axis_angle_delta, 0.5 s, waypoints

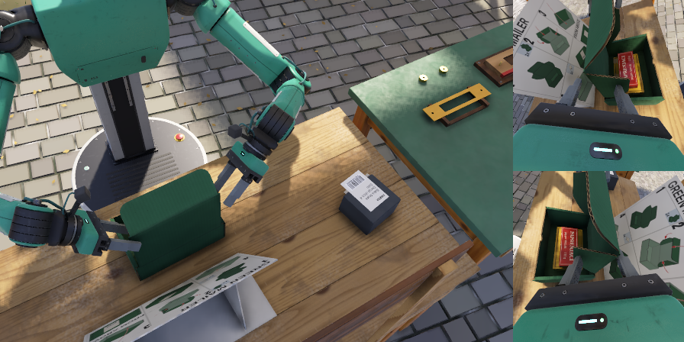R 678 -137 976, 17 78 -61, 90 13 42, 64. L 660 100 979, 28 -76 -58, -91 -2 -42, 64. Camera 1195 -129 1935, -49 29 -83, 44 90 5

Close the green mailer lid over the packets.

right position: -0.1 1.3 0.3; rotation: -0.20 -0.31 0.93 17.3; gripper: 6.4
left position: 0.1 -1.2 0.3; rotation: 0.24 -0.34 -0.91 17.1
